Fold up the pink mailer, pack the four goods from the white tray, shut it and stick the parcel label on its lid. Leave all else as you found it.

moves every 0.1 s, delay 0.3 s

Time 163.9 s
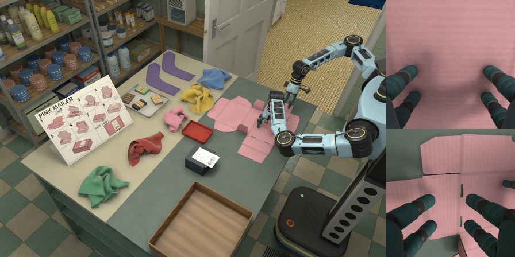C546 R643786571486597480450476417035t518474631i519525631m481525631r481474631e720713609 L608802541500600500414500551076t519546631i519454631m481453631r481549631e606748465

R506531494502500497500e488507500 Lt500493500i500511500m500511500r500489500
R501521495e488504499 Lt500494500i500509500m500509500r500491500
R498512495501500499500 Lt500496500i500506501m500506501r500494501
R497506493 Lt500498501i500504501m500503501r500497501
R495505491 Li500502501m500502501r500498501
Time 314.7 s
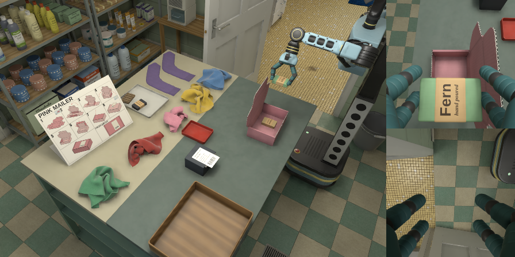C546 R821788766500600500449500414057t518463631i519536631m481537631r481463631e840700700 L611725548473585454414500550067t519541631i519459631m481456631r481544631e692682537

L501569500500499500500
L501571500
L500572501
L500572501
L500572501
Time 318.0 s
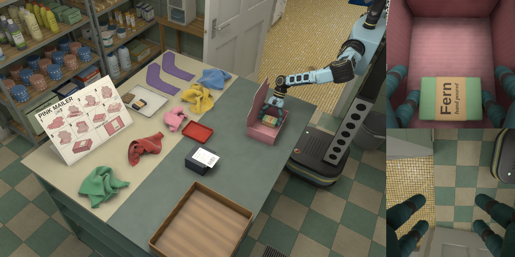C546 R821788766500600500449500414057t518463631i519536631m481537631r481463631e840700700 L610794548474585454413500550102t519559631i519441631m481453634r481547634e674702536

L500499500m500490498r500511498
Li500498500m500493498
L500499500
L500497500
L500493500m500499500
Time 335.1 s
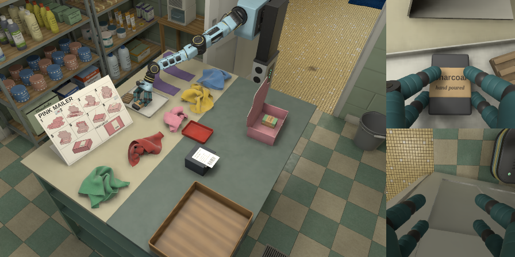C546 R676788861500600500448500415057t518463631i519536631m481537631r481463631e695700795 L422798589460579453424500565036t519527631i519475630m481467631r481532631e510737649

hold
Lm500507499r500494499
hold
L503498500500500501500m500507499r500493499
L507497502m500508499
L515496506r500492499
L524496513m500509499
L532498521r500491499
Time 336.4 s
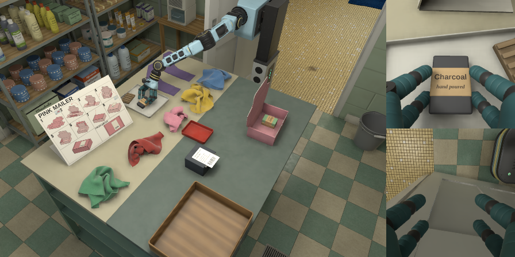C546 R676788861500600500448500415057t518463631i519536631m481537631r481463631e695700795 L433797595458577453425499566043t519529631i519471631m481468631r481532631e520712636

L520501508t500509500i500491500m500501499r500499499
Lm500500499r500500499
Lm500499499r500501499
Lm500498500r500501500
Lm500498500r500502500
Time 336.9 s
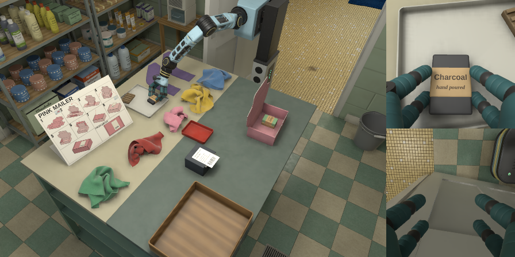C546 R676788861500600500448500415057t518463631i519536631m481537631r481463631e695700795 L446798602459578453424500565051t519534631i519467631m481468631r481533631e520700639

Lm500496500r500503500
L501500499503500497500m500496500r500504500
L500500498507500493500
L498500497512499489500
L497500497515500486500
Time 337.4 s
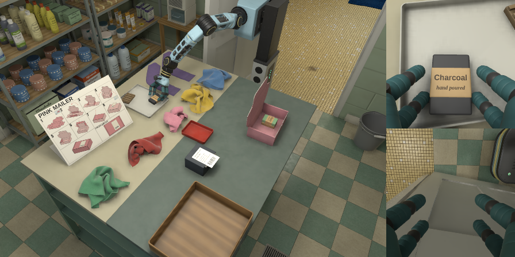C546 R676788861500600500448500415057t518463631i519536631m481537631r481463631e695700795 L446798602460579453424500565060t519538631i519462631m481464631r481536631e520700639

L496501498518500485500m500499500
L496502499519501485500
L496503500518501486500
L497502499516501487500
L501503499511500490500
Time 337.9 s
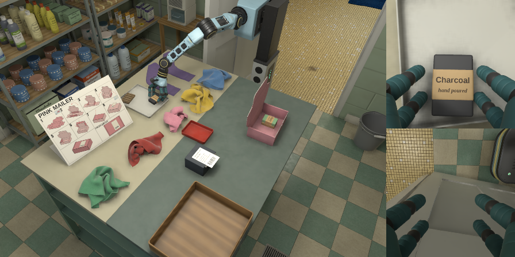C546 R676788861500600500448500415057t518463631i519536631m481537631r481463631e695700795 L446799600475592469423501564060t519538631i519462631m481462631r481538631e521709635

hold
L503502499502500498500
hold
L500499500500500500500
hold
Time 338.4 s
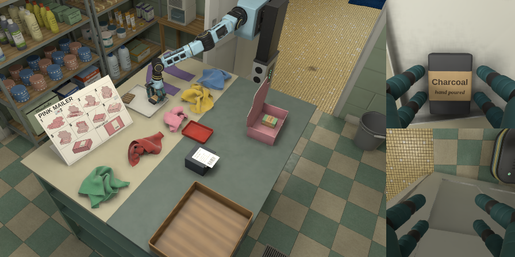C546 R676788861500600500448500415057t518463631i519536631m481537631r481463631e695700795 L445800601489598487424500565060t519538631i519462631m481462631r481538631e519725636

hold
hold
Lt500495500i500505500m500505500r500495500
hold
Lt500495500i500505500m500505500r500495500
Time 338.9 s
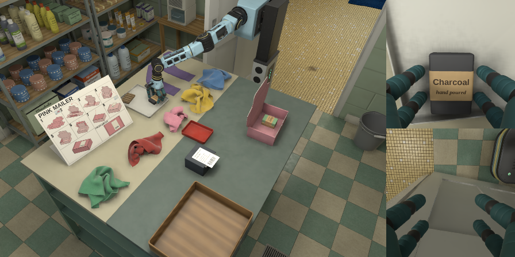C546 R676788861500600500448500415057t518463631i519536631m481537631r481463631e695700795 L445800600489599487424500565060t519538631i519462631m481462631r481538631e519726637

Lt500495500i500505500m500505500r500495500
Lt500495500i500505500m500505500r500495500
Lt500499500i500502500m500501500r500499500
Lt500493499i500511498m500511499r500490499
Lt500487497i500521495m500520496r500480496
Lt500483495i500527492m500526493r500474493
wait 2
L501483501
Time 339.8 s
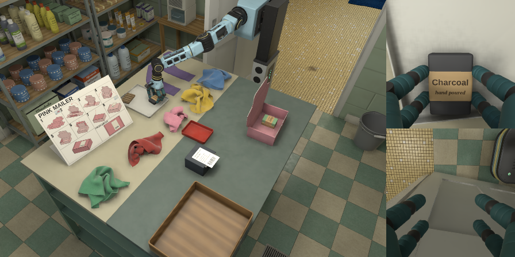C546 R676788861500600500448500415057t518463631i519536631m481537631r481463631e695700795 L445800600489598487424500565047t519531631i519468631m481468631r481531631e519726637

L501465501
L501445504499499501500
L503434508498498501500
L506429514498496502500
L510429519498495502500
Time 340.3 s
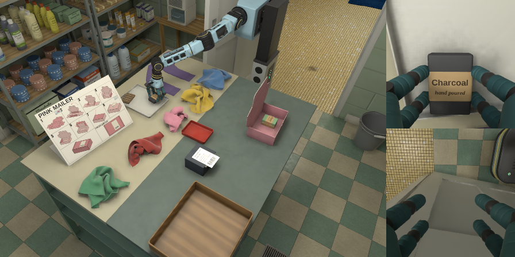C546 R676788861500600500448500415057t518463631i519536631m481537631r481463631e695700795 L445794600489598487424500565046t519531630i519468631m481468631r481531631e520717635

L513431524497494502500
L515433528497494502500
L515435532497494502500
L515436534497494502500
L515436536497494502500
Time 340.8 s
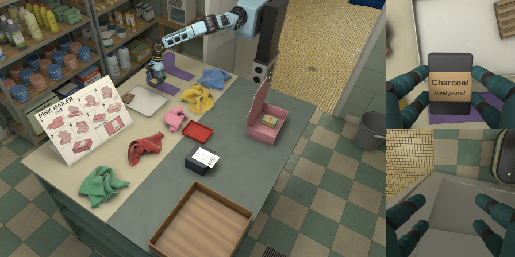C546 R676788861500600500448500415057t518463631i519536631m481537631r481463631e695700795 L448766607486597481420500560046t519530630i519468631m481468631r481531631e528691637

L515437535497494502500
L514443532498495501500e521477508
L512450529498496501500e518489500
L510459523e513498495
L507468517e508502494
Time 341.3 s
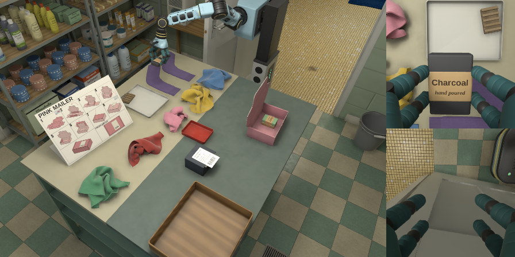C546 R676788861500600500448500415057t518463631i519536631m481537631r481463631e695700795 L454739621484596475415500553046t519530630i519468631m481468631r481531631e538674643

L504480510500499500500e504503495
L502490505
hold
hold
hold
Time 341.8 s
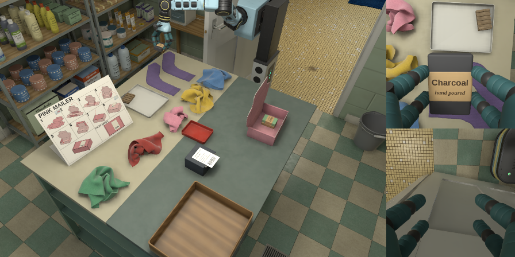C546 R676788861500600500448500415057t518463631i519536631m481537631r481463631e695700795 L457725629484595473414500551046t519530630i519468631m481468631r481531631e542674641

B499500500
B495500500
B489500500
B482500500
B476499500
B470499500
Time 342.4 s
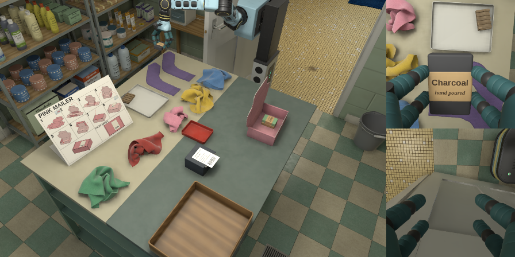C546 R677788861500600500448500415057t518463631i519536631m481537631r481463631e697700794 L457725629485595473414500550046t519530630i519468631m481468631r481531631e543674640

B464499500
B459499501
B454499501
B450499500
B445499500
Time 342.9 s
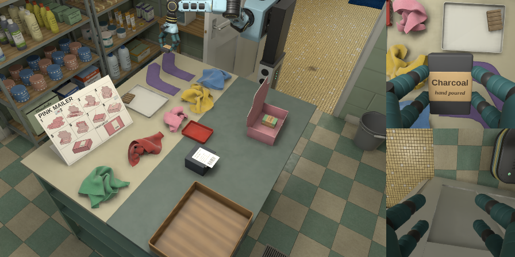C546 R690788852500600500448500415057t518463631i519536631m481537631r481463631e710700785 L470725621485595473414500550046t519530630i519468631m481468631r481531631e557674631

B441499500
B437499501
Lt500485497m500526492 B435499500
B432499500
B430498500
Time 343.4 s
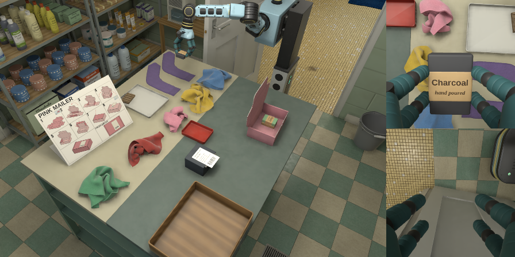C546 R713788837500600500448500414057t518463631i519536631m481537631r481463631e735700769 L494725605485595473414500550046t519530630i519468631m481468631r481531631e582674615

B429498501
B428498501
B428499501
B428499500
B429499500
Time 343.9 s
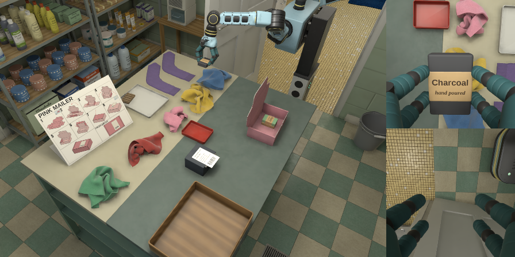C546 R743788818500600500448500414057t518463631i519536631m481537631r481463631e766700750 L525725585485595473413500550046t519531631i519469631m481469631r481531631e613674595

B429498500
B431498501
B434499501
B437499501
B440499500
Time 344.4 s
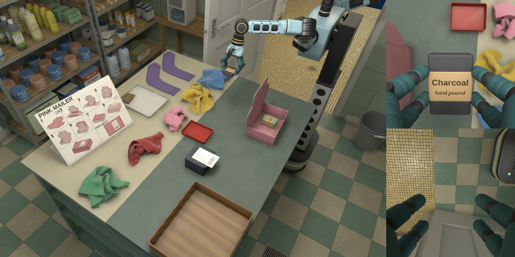C546 R775788797500600500449500414057t518463631i519536631m481537631r481463631e797700730 L557725565485595473413500550046t519531631i519469631m481469631r481531631e645674575

B444499500
B448499500
B453499500
B458499500
B463499501
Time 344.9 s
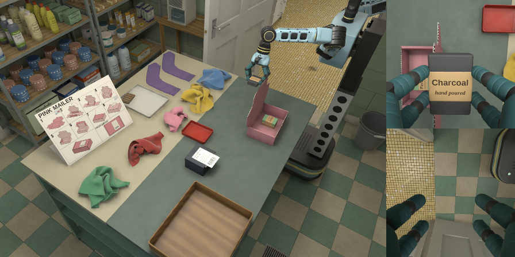C546 R802788780500600500449500414057t518463631i519536631m481537631r481463631e823700713 L584724547484595473413500550046t519531631i519469631m481469631r481531631e671674559

B468499501
B474499500
B480500500
B487500500
B493500500
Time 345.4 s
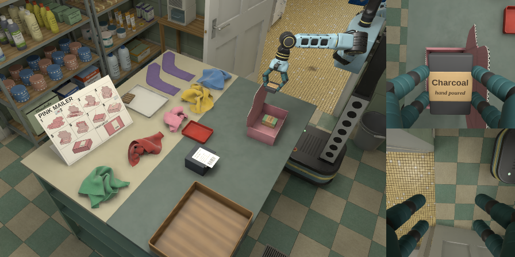C546 R818788770500600500449500414057t518463631i519536631m481537631r481463631e838700703 L601724536484595473413500550046t519531631i519469631m481469631r481531631e687674549

hold
hold
hold
hold
hold
